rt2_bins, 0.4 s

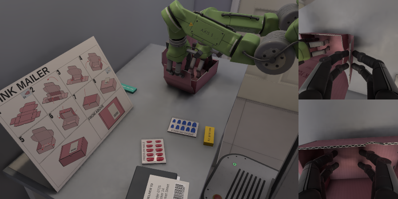R 398 -59 18, 1 1 -100, 7 100 1, 52, tips 18 -33 147, 18 35 147, -18 33 147, -18 -34 146. L 408 124 116, 4 -34 -94, 5 94 -33, 5, tips 19 17 146, 18 -5 145, -18 -5 145, -18 16 145. Base. Camera 33 893 612, 45 -66 -60, -83 -56 0

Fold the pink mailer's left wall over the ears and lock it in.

0 128 128 128 128 128 128 141 128 128 128 128 127 128 128 128 128 128 129 127 135 157 126 74 144 126 247 128 127 128 128 128 128 128 128 128 128 127 127 128 128 128
